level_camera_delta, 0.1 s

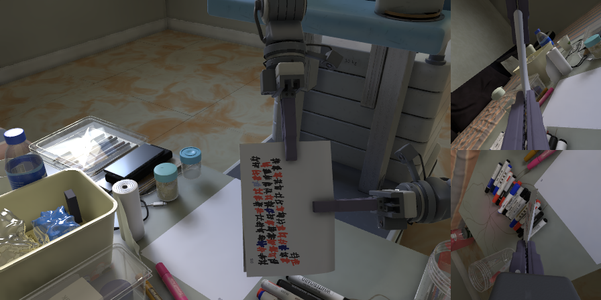R 102 345 542, 4 82 -57, -5 57 82, 2. L 149 416 496, -100 0 -7, -6 58 82, 2. Camera 561, 0 53 85, 100 0 0

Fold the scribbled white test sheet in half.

R500500500500500500498 L500500500500500500499
